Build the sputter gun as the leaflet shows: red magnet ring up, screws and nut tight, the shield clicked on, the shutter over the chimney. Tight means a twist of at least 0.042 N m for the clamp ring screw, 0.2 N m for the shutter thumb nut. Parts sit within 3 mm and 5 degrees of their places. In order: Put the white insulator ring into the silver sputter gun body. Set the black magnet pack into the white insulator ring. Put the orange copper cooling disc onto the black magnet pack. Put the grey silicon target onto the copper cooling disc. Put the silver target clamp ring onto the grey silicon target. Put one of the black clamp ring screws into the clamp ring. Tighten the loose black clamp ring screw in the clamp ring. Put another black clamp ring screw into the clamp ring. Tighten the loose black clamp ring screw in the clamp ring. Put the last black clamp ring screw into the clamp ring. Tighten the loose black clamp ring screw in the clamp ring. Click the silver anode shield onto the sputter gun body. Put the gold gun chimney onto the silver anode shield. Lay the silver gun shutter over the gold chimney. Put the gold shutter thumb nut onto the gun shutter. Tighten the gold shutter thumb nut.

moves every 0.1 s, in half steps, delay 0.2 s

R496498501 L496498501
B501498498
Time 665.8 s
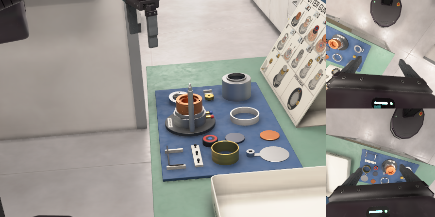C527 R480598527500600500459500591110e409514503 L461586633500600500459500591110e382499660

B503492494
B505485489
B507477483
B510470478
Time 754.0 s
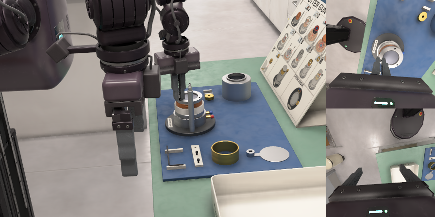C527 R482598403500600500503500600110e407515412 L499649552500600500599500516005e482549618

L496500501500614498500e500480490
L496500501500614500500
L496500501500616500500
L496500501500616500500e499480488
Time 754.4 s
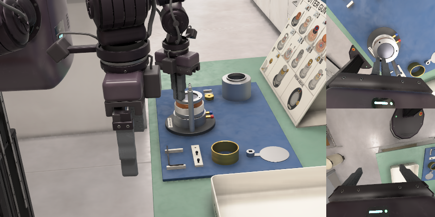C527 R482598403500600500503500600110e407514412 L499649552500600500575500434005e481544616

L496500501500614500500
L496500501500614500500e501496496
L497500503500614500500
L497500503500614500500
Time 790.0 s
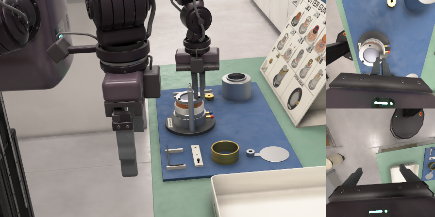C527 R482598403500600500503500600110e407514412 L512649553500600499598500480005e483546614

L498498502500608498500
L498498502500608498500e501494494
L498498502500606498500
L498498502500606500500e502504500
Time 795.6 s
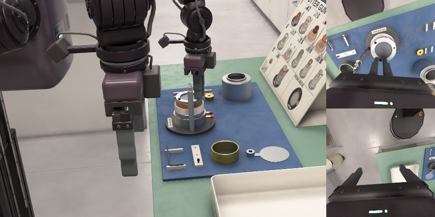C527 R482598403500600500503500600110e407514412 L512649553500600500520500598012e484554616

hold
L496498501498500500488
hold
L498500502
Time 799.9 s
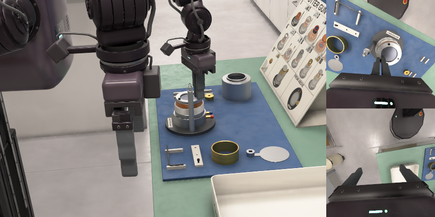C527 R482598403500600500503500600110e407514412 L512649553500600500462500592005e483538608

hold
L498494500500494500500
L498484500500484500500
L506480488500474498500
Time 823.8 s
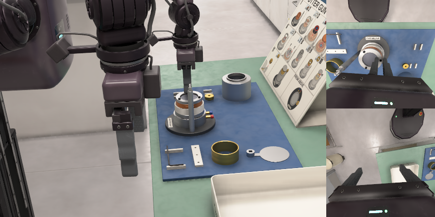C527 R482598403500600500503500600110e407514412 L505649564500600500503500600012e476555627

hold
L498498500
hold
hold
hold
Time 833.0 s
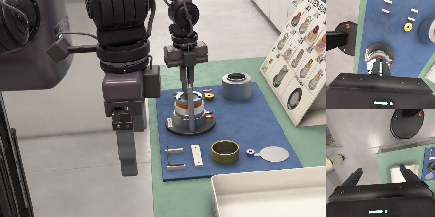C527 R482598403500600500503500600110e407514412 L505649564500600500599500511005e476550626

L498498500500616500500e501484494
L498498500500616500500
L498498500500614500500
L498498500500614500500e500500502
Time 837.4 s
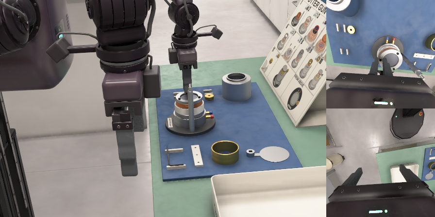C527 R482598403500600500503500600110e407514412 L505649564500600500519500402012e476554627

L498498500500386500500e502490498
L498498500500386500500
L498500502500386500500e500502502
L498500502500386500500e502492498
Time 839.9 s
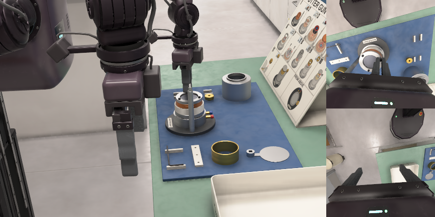C527 R482598403500600500503500600110e407514412 L505649564501600500536500593005e476554627

L498500500500614500500e502482491
L498500500500614500500
L498500500500614500500
L498500500500614500500e501486496
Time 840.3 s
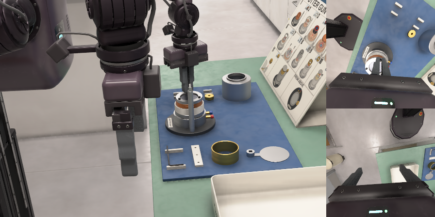C527 R482598403500600500503500600110e407515412 L505649564500600500595500532005e476551626

L498500500500614500500
L498500500500612500500e501480494
L498500500500612500500
L498500500500614500500
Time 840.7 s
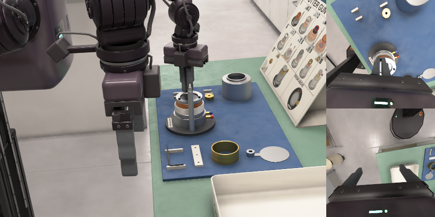C527 R482598403500600500503500600110e407514412 L505649564500600500585500447005e476548625

L498500500498614500500e500498500
L498500500498614500500
L498500500500612500500
L498500500500612498500e500508502
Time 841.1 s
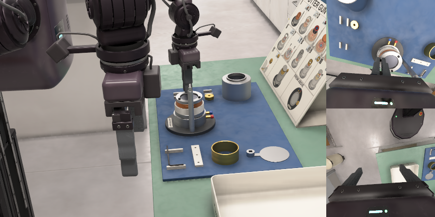C527 R482598403500600500503500600110e407514412 L505649564500600500514500401005e476545623

L498500500500614500500
L498500500500614500500
L498500500500614500500e501506504
L497500503500614500500
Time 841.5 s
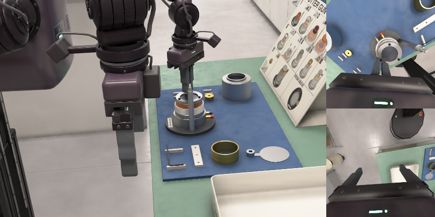C527 R482598403500600500503500600110e407515412 L505649564500600500433500426005e476545623

L497500503498614500500
L497500503500614500500e502500498
L497500503500614500500
L498500502500616500500
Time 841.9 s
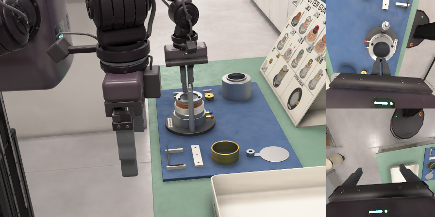C527 R482598403500600500503500600110e407514412 L505649564500600500400500504005e476545624

L498500502500614500500
L498500502500606500500
L498500502500564500500
L498500502500522500500
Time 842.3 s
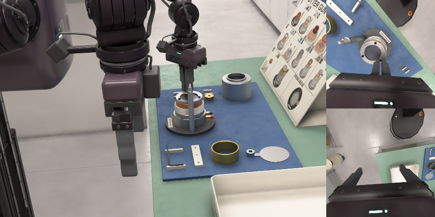C527 R482598403500600500503500600110e407514412 L505649564500600500439500579005e476543623

hold
hold
L498500502500498498540
L498500502500498498540
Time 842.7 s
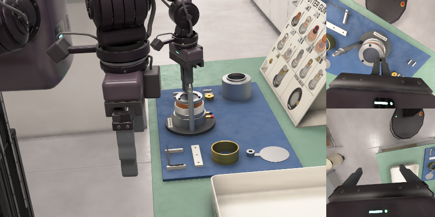C527 R482598403500600500503500600110e407514412 L505649564500600500455500590005e476542622

L498500502500500500540
L498500502500500500540
L498500502500500500540
L496500501500500500540
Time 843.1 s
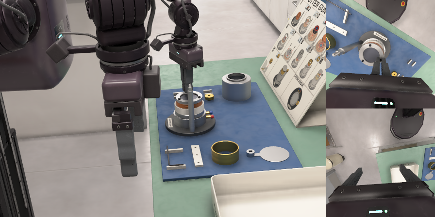C527 R482598403500600500503500600110e407514412 L505649564500600500455500589012e476542622

L496498501500500500538
L498498500
hold
hold
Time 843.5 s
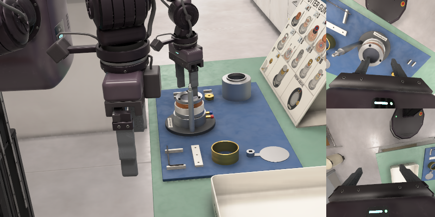C527 R482598403500600500503500600110e407514412 L504649564500600500455500589069e476542622

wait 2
L498496502500498500500
L498488502500490500500
L501482506500480500500
L512484516500472500500
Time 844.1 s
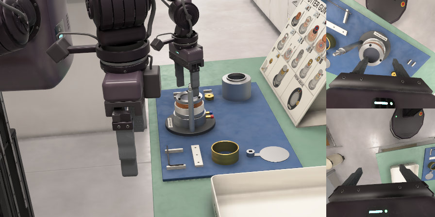C527 R482598403500600500503500600110e407514412 L505649564500600500454500589071e476542622

L527488529500462500500
L543496544500438500500
L555504553500412498500
L560508556500400498500
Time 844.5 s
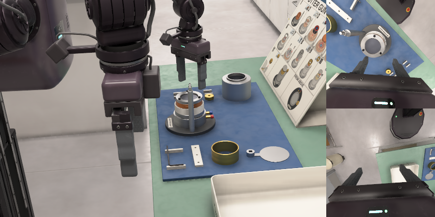C527 R482598402500600500503500600110e407514412 L509645569500600500432500573071e474542624

L558510557500398500500e503520505
L558510557500398500500e506518501
L560510556500398500500e508518498
L560510558500396500500
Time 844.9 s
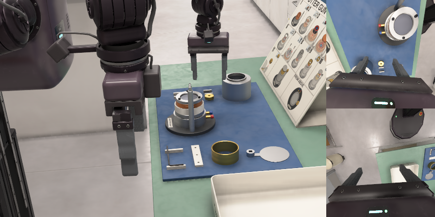C527 R482598403500600500503500600110e407514412 L523648581500600500400500505071e473547627

L558510557500398498500
L553510552502408498500
L545508545502420500500
L532504532500442500500
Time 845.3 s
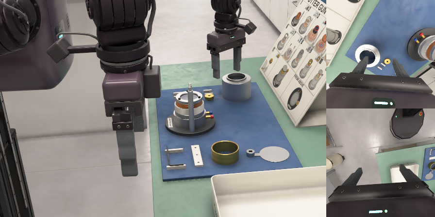C527 R482598403500600500503500600110e407515412 L536650594500600499426500432071e475552627

L519502518500466498500
L508500508502484498500
hold
hold
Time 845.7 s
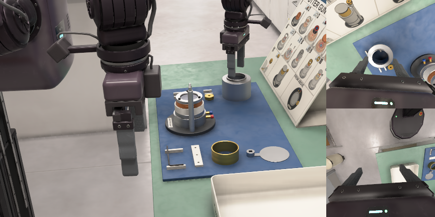C527 R482598403500600500503500600110e407515412 L542651600500600499456499410071e477555625

hold
L496504501
L496512501
L496518501
L498518500498500500500
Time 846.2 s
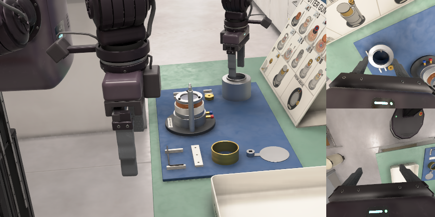C527 R482598403500600500503500600110e407515412 L543652600500600500458500409071e478556625

L498516500
L498512500
hold
hold
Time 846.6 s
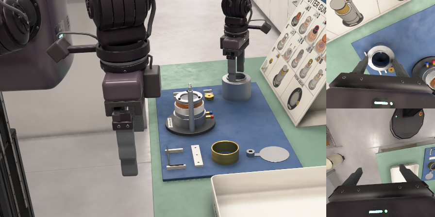C527 R482598403500600500503500600110e407515412 L543656600500600499458499409071e478558625

L496500501
hold
L498500500500500500460
L498498500500500500460
L498498500500500500460
L498498502500500500460
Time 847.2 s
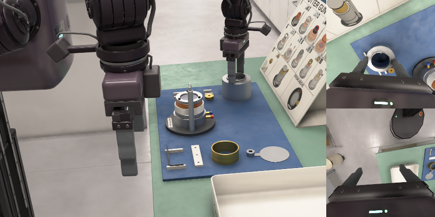C527 R482598403500600500503500600110e407515412 L543657600500600499458500409071e478558625

L498498500500502500490
L496498501500500500490
L496498501500500500490
hold
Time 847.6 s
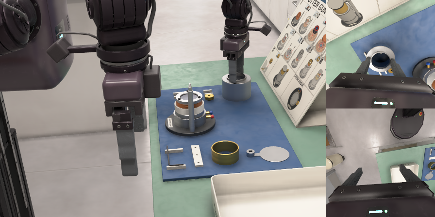C527 R482598403500600500503500600110e407515412 L543657600500600500458500409058e478558625

L498496500
L498488500
L498476500
L495456497
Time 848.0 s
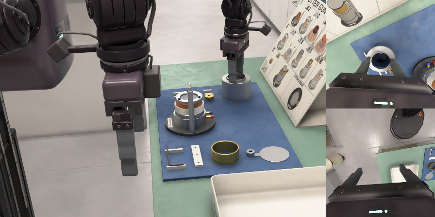C527 R482598403500600500503500600110e407515412 L543657600500600500458499409058e478558625

L490438492
L477430479e489466505
L465428463e487466505
L452440449e487472505
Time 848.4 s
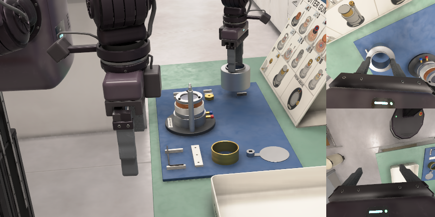C527 R482598403500600500503500600110e407515412 L541646598500600500458500409058e477554626

L441458438e488466501
L437470430e493470495
L435476431e498472490
L435476431e499470488
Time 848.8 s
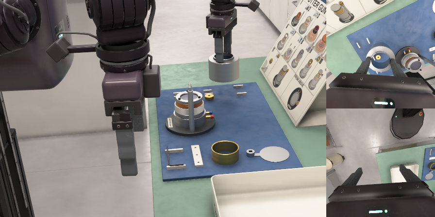C527 R482598403500600500503500600110e407514412 L530634586500600500458500409058e472547628

L435476431e503476485
L435478429e505474478
L435480431e508468472
L444494443e512478473
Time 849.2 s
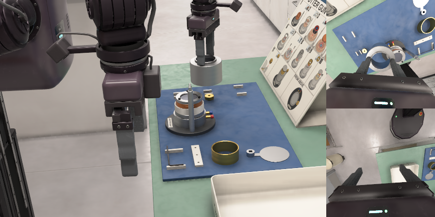C527 R482598403500600500503500600110e407514412 L516630570500600500458500409058e472541626

L457508454
L473516473
L488518491
L496510499
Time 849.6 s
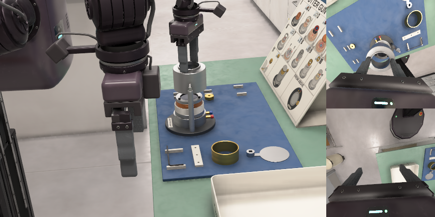C527 R482598402500600500503500600110e407514412 L506629558500600500458500409058e474536621

hold
L496498501
hold
L498500502
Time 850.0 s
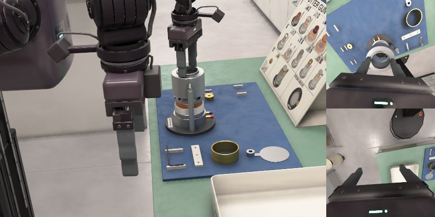C527 R482598403500600500503500600110e407514412 L505632556500600500458500409058e475537620

L498506502
L498514502
L498522502
L498526502
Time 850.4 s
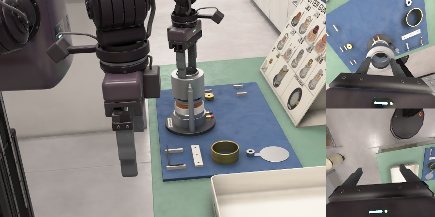C527 R482598403500600500503500600110e407514412 L505633556500600500458500409058e476538620

L497524503
L497518503
L497510503
hold
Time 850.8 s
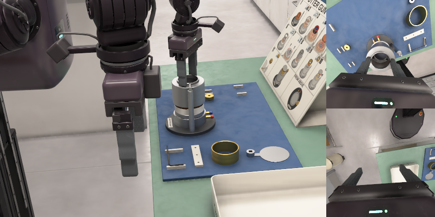C527 R482598403500600500503500600110e407514412 L505639557500600500458500409058e477540619

L498500502
L498502500
L498502500
L498500502
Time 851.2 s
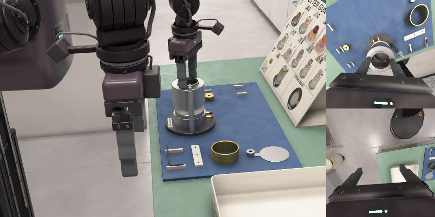C527 R482598403500600500503500600110e407514412 L505640557500600500458500409058e478541619

L498500502
hold
hold
hold
